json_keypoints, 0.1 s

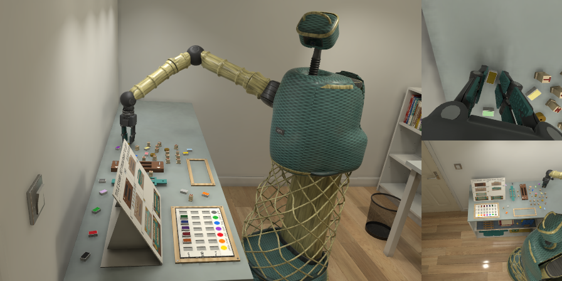R 766 -587 40, -1 1 -100, -78 63 1, 27. Base. Camera 1333 1163 799, -50 -78 -37, -86 50 9
{"arm": {"points": [766.6, -588.0, 160.5, 784.2, -602.3, 40.3, 747.5, -572.5, 40.7]}, "base": [0.0, 0.0, 0.000]}

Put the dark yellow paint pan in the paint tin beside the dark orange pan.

{"arm": {"points": [766.3, -586.9, 147.7, 784.0, -601.2, 27.5, 747.3, -571.4, 27.9]}, "base": [0.2, 0.0, 0.000]}
